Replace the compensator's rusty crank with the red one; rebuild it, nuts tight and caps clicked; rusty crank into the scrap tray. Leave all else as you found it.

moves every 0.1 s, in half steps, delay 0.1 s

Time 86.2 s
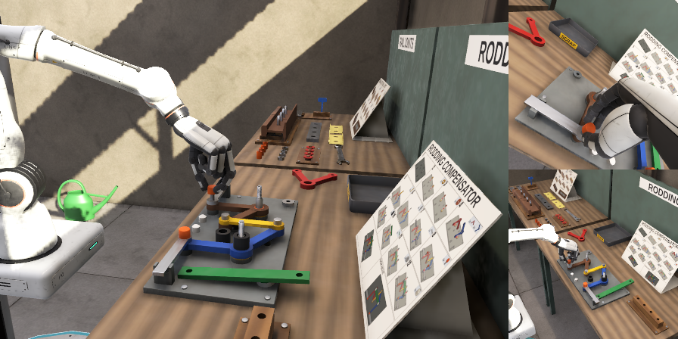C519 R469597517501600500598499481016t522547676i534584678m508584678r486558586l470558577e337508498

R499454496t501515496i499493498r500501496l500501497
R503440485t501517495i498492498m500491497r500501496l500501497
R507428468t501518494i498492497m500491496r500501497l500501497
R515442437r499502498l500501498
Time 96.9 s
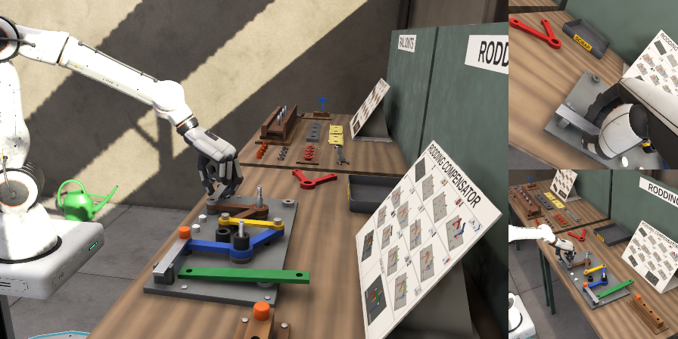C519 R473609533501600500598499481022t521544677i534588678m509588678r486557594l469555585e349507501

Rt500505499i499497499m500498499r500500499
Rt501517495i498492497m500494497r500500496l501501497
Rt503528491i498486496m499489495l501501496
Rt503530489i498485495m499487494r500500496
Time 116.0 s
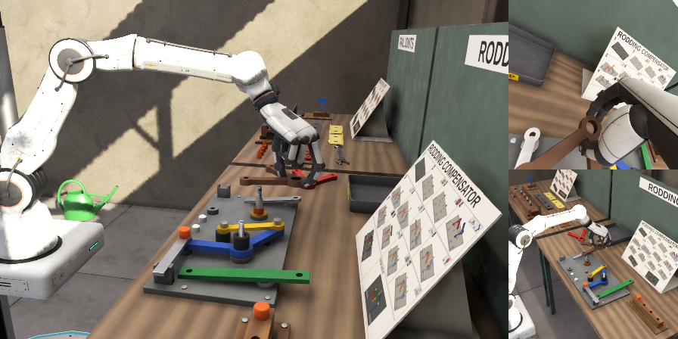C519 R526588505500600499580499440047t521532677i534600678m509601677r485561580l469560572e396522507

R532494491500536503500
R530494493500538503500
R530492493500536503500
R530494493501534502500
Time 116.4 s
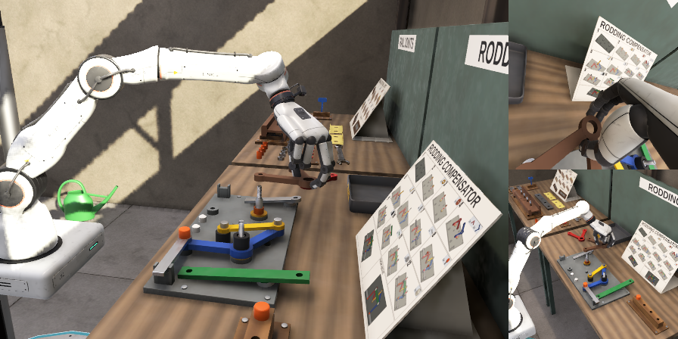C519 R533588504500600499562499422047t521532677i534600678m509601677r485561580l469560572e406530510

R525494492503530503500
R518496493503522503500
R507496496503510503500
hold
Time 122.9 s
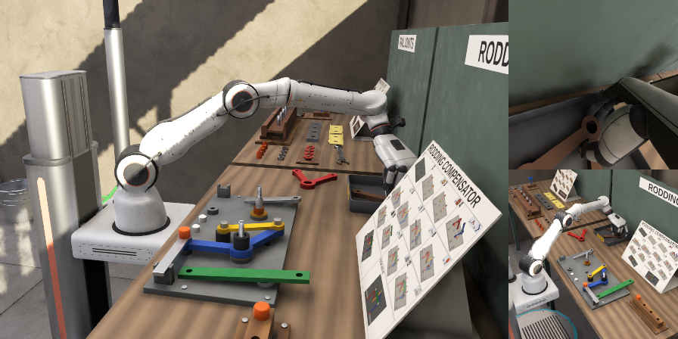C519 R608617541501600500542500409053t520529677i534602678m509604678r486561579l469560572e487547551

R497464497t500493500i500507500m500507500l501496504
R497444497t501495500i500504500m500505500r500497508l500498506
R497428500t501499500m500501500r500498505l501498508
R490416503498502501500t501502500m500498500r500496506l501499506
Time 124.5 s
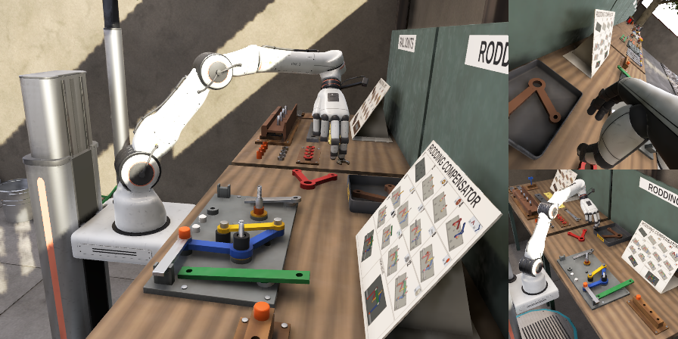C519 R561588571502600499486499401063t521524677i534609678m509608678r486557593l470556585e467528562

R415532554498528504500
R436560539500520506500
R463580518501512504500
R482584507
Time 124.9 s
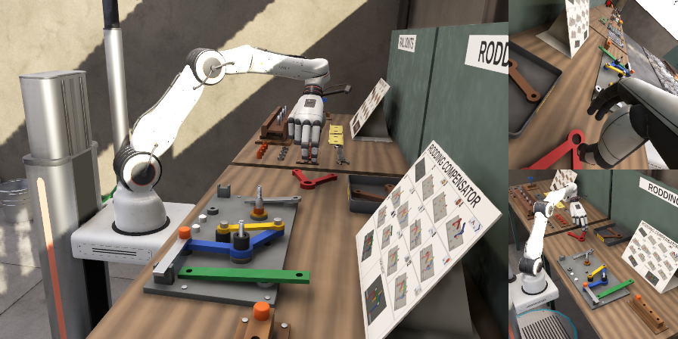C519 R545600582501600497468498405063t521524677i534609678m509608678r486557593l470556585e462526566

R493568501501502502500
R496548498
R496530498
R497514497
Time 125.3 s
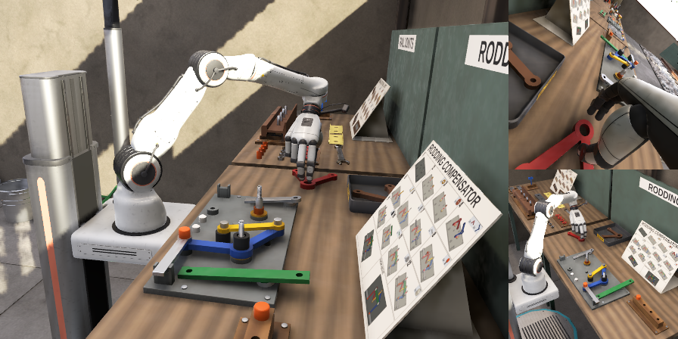C519 R545611582500600498467498406063t521524677i534609678m509608678r486557593l470556585e463527566

hold
hold
R497496500
hold
hold
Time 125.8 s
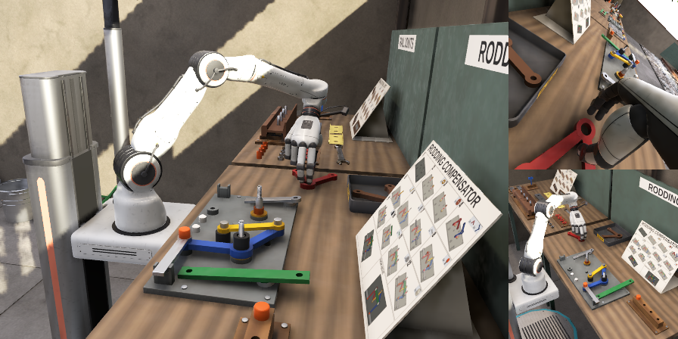C519 R545613582500600498467498406063t521524677i534609678m509608678r486557593l470556585e463528566

R499498498
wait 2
R500516500500502500500t500503500i500496500m500497500
R501530502t500505500i500494500m500495500
R502528499t500505500i500494500
R499512498t500505500i500498500m500495500
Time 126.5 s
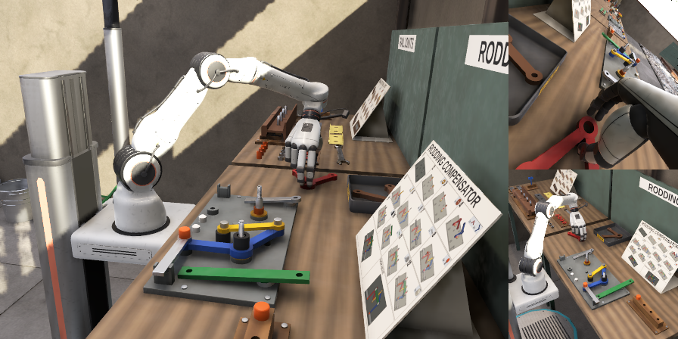C519 R545616582500600498466498406057t522527677i534605678m509605678r486557593l470556585e465529567

R497504500t500504500m501500500
Rt500505500
Rt500501500m500501500
Rt501516497i499490498m499490498r500501498l500500498
Rt503532491i498481496m499482495r500500496l501500496
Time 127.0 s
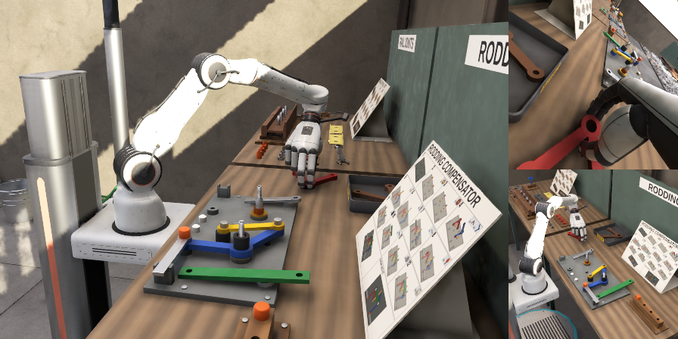C519 R545618582500600498466498406054t521530677i534604678m509606678r486557593l470556585e465529567

Rt504546485i497475494m499477492r500500496
Rr500500496l501501496
Rt504545485i497476494m500478493r500500496l501501496
Rr500501496
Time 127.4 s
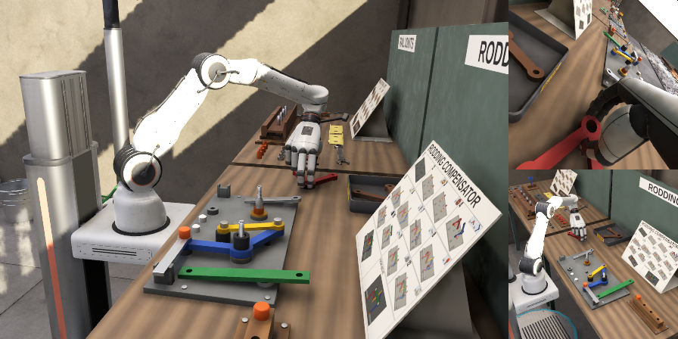C519 R545618582500600498466498406047t521533676i534602678m508602678r486557589l470556581e465529567

R497498497r500501496l500501497
R499490498m499478492r500501496l500501497
R499478498
R499454498r499501497l500501497
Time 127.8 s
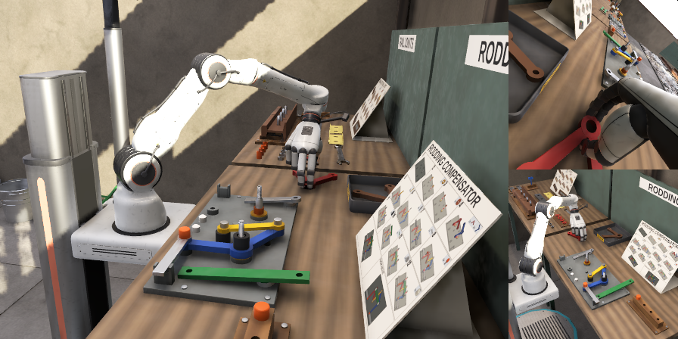C519 R545618582500600498466498406047t521533677i535601678m509602678r486558584l470557576e465529567

R499436498
R499432498
R499436498r500502498l500501498
R499458498
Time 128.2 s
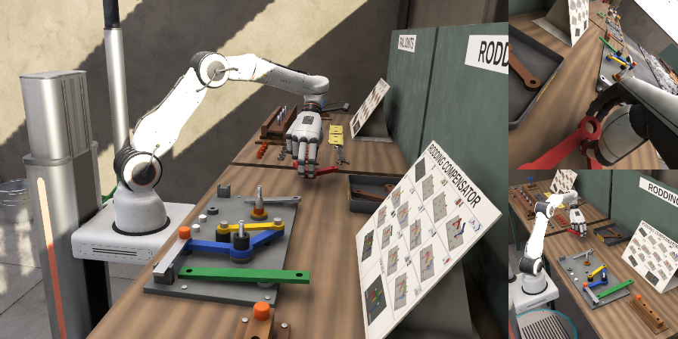C519 R545607582500600497466497406047t521532677i534600678m508601677r486558581l469558574e464528567

hold
hold
hold
R497470500
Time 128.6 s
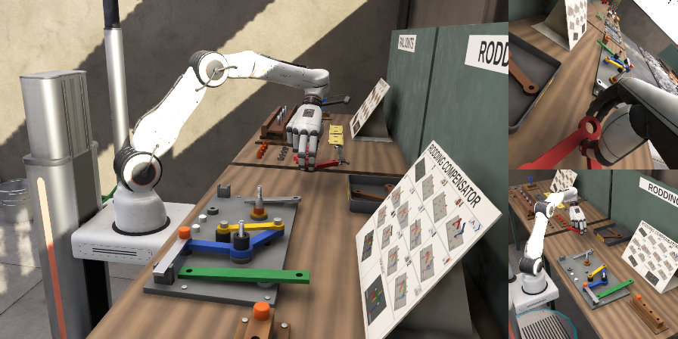C519 R545603582499600496466496406047t521532677i534600678m508601677r486560579l469559572e463527566

R499444498504498499500
R501422489504488499500
R503420476503478500500
R507440462504462499500
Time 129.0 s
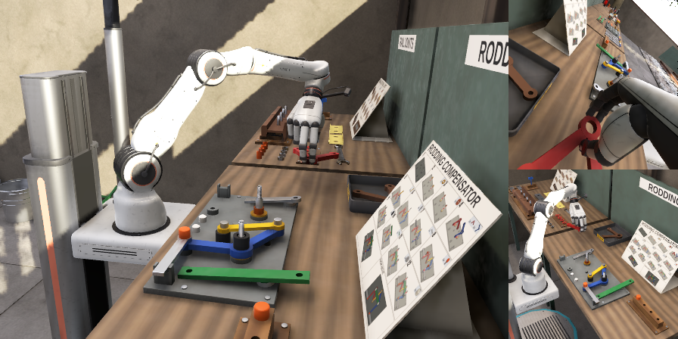C519 R545594581499600497470497405047t521532677i534600678m508601677r486560579l469559572e461526565

R512468453504448499500
R514484446504440499500
R514490446504440499500
R512494446504440499500
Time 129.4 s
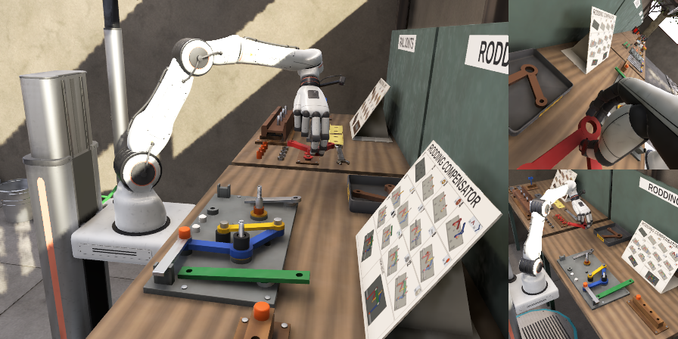C519 R548587572499600497505497400047t521532677i534600678m508601677r486560579l469559572e451518558

R512494446504440499500
R512492446504442499500
R513490447506442498500
R514492446506440498500
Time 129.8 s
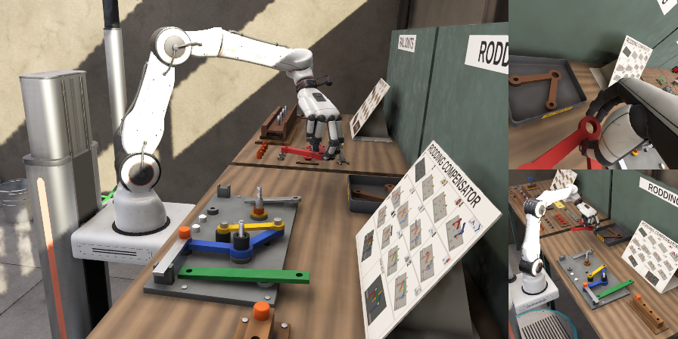C519 R552587559499600498553499415047t521532677i534600678m508601677r486560579l469559572e434510546

R513492444504442499500
R512492446504442499500
R512492446504442499500
R513492450506446498500
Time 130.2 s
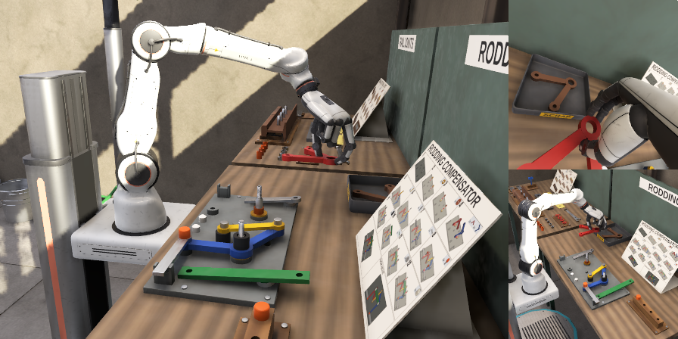C519 R555587549499600498582500443047t521532677i534600678m508601677r486560579l469559572e426508541

R512492453504450499500
R511492457503454497500
R509492458504458499500
R509492458503460500500
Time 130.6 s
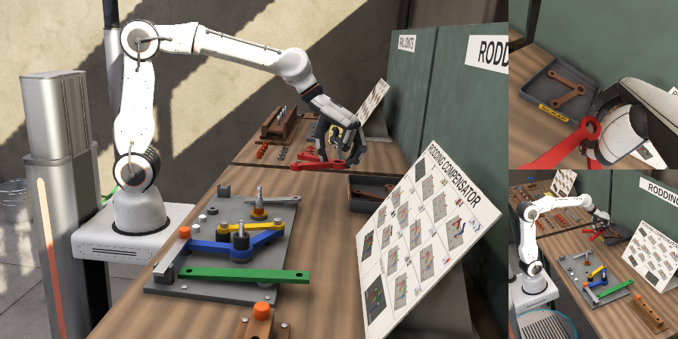C519 R559587538501600499599499483047t521532677i534600678m508601677r486560579l469559572e423508538

R510492460503460500500
R510492463503460500500
R510492463503458500500
R508492467503464500500
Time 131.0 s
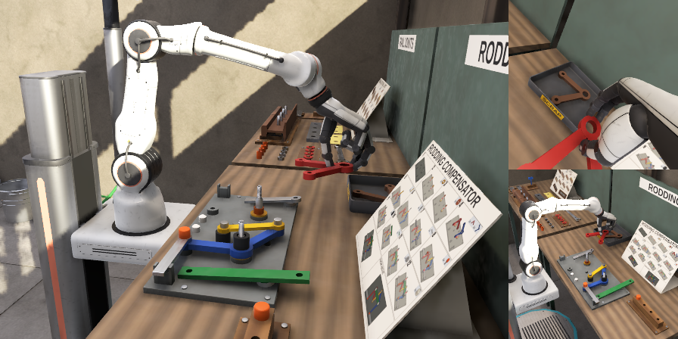C519 R561587530501600500599499510047t521532677i534600678m508601677r486560579l469559572e427508537

R507494471501470502500
R501494483501482502500
hold
hold
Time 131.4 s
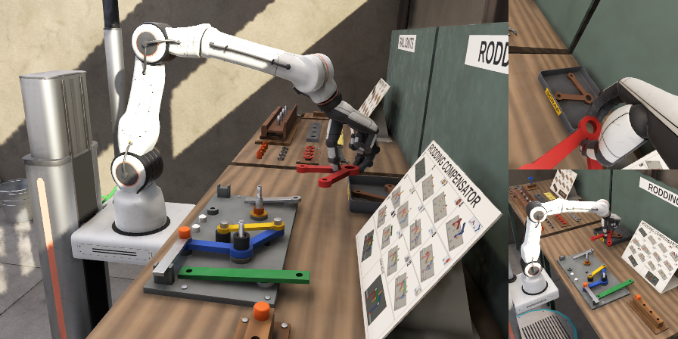C519 R563586524503600501594497533047t520532677i534600678m508601677r486560579l469559572e433509533

R498494501500502506500
hold
R497492500498500504500
hold
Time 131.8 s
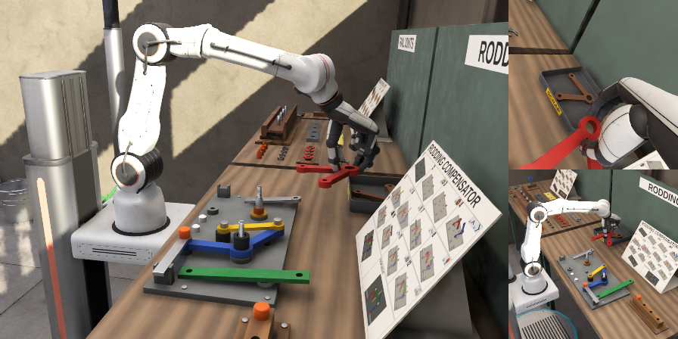C519 R563587525502600502595498532047t520532677i534600678m508601677r486560579l469559572e434509533

R497492500498500504500
B494498500
B484493500
B472488500
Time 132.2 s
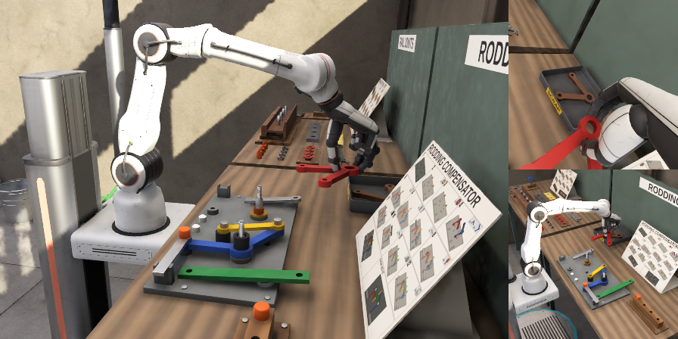C519 R563587524501600501595499532047t520532677i534600678m508601677r486560579l469559572e433509533

B462484501
B454481501
B447478500
B443477500
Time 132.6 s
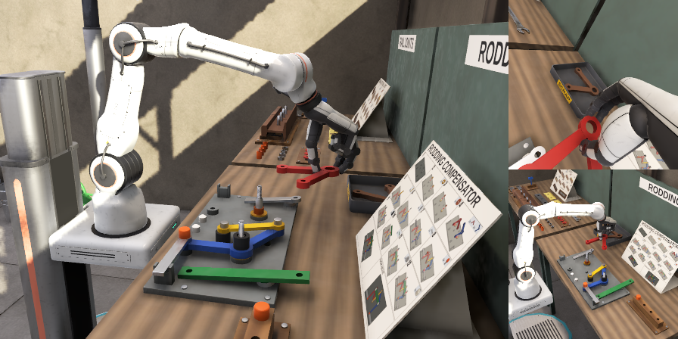C519 R546587521501600501595499533047t520532677i534600678m508601677r486560579l469559572e416509529

B442476501
B444476501
B448478500
B454481500
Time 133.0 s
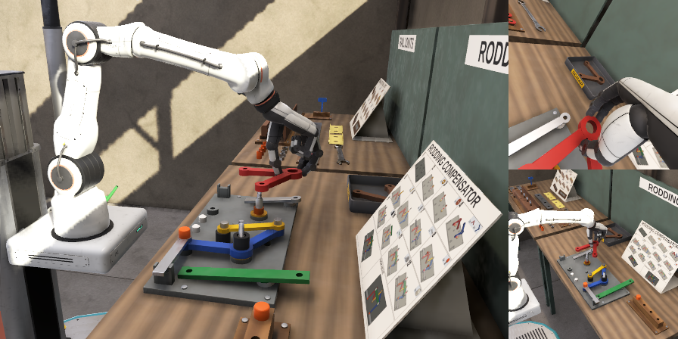C519 R516587514501600501595499533047t520532677i534600678m508601677r486560579l469559572e384509522

B463485501
B474489501
B486494500
hold
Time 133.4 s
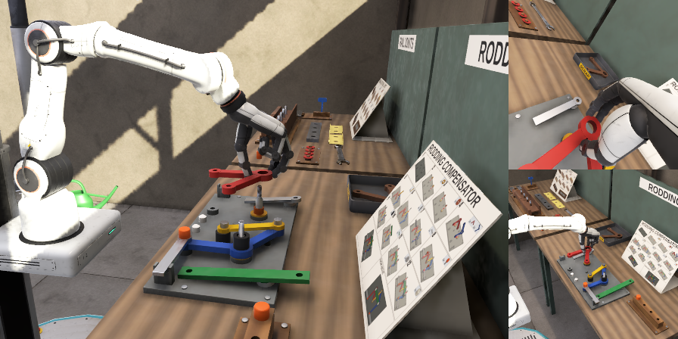C519 R501586511501600501595498533047t520532677i534600678m508601677r486560579l469559572e372509519

hold
hold
hold
Rt506546484r499501500
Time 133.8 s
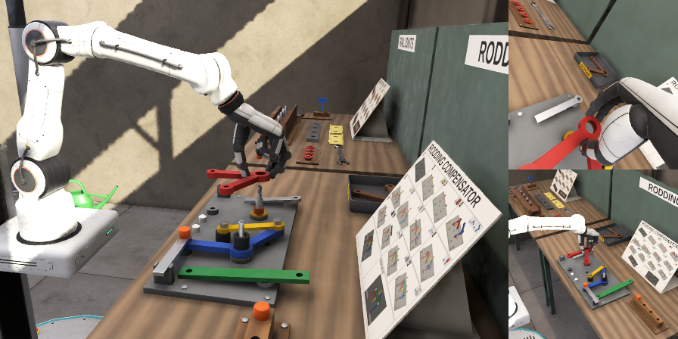C519 R501587510501600501595499533047t520532677i534600678m508601677r486560579l469559572e372510519

hold
hold
R497510500497500503500
R496530498495500504500
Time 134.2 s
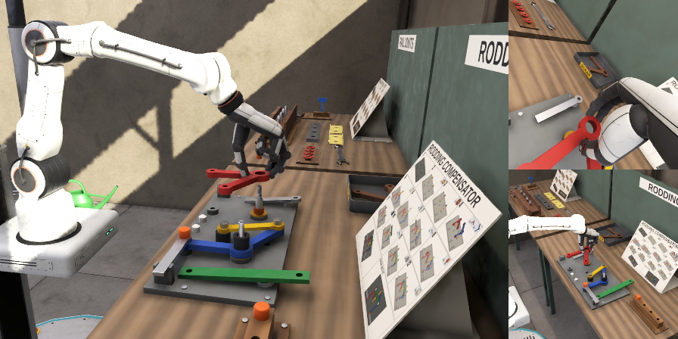C519 R501587510501600501595499533047t521532677i534600678m508601677r485561579l469559572e371509519

R496562498
R496578498
R497568500
R497538500
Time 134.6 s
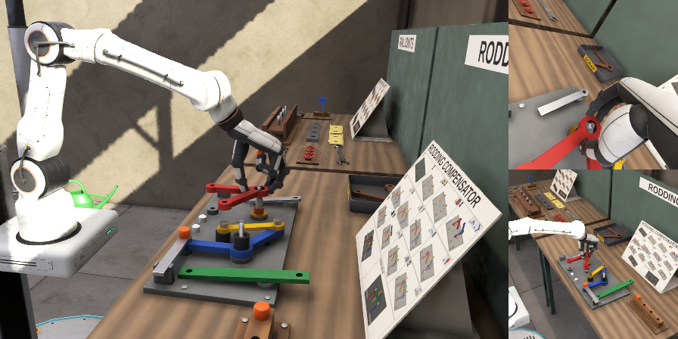C519 R500600510500600500595500533047t521532677i534600678m508601677r485561580l469559572e374510518

R497510500
R496498498
hold
hold
